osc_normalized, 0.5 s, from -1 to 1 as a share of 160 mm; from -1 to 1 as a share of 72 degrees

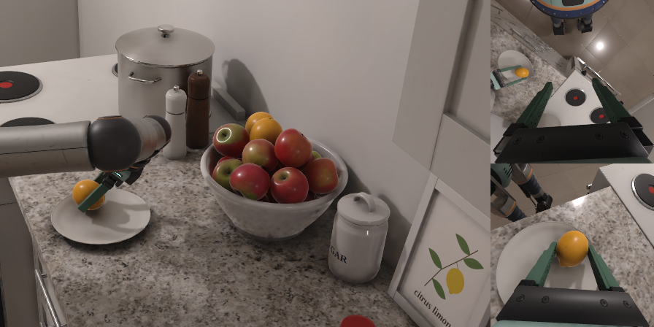R 394 -319 41, -1 62 -79, 98 18 12, 60. L 347 -21 353, 0 0 -100, 0 100 0, 80. Camera -765 -993 920, 82 25 -51, 33 -94 7

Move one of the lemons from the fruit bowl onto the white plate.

[-0.003, 0.003, -0.020, 0.000, 0.000, 0.000, -0.85, 0.000, 0.000, 0.000, 0.000, 0.000, 0.000, -1.00]
